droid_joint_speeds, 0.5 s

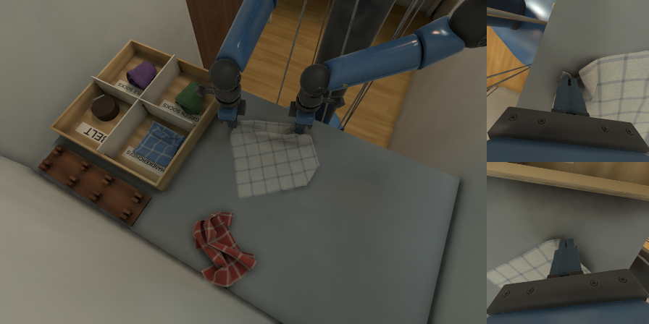R joints -4 -13 89 0 -76 -106, 336 -197 42, 0 0 -100, -94 -34 0, 2. L joints -55 -10 83 -1 -73 -14, 236 -1 24, 2 0 -100, 94 35 2, 3. Torso joints 835. Base. Camera 664 68 731, -30 -22 -93, -50 86 -4

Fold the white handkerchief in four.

[0.00, -0.07, 0.29, 0.01, -0.18, -0.04, 1.00, 0.07, -0.08, 0.39, -0.02, -0.32, -0.02, 1.00, 0.000, 0.000, 0.000, 0.000]
